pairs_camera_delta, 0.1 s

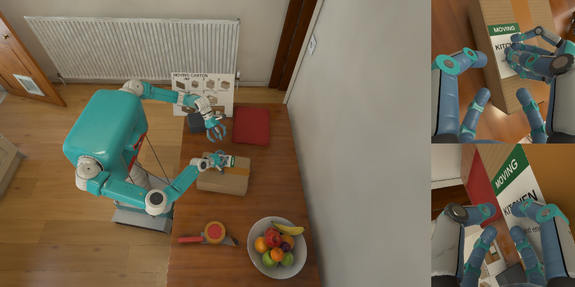R 50 83 1440, 64 -12 75, -75 8 65, 26, tips 0 -20 123, 21 0 124, 0 20 124, -19 0 123. L 19 -34 1412, 43 85 31, 31 18 -93, 49, tips 0 31 123, 31 0 123, 0 -31 123, -31 0 123. Base. Camera 2129, 1 -56 -83

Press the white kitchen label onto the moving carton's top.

R: position x=-20 y=-2 z=-3 rotation rx=+0.0 ry=-0.3 rz=+0.3 grip=+11 thumb thumb_x=+0 thumb_y=+0 thumb_z=+0 index index_x=+4 index_y=+0 index_z=+1 middle middle_x=+0 middle_y=+11 middle_z=+2 ring ring_x=+0 ring_y=+0 ring_z=+0 | L: position x=+0 y=+0 z=+0 grip=+1 thumb thumb_x=+0 thumb_y=+0 thumb_z=+0 index index_x=+0 index_y=+0 index_z=+0 middle middle_x=+0 middle_y=+0 middle_z=+0 ring ring_x=+0 ring_y=+0 ring_z=+0 | base forward=+0 left=+0 turn_left=+0.0
